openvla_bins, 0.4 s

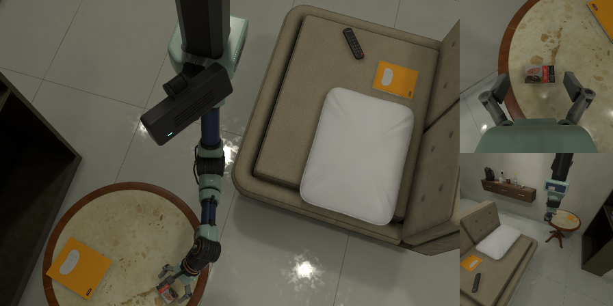R -201 461 1541, -55 67 49, -65 -71 25, 95. Base. Camera 2245, 0 -33 -94

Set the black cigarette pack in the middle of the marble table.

117 140 149 128 129 132 254 128 128 128
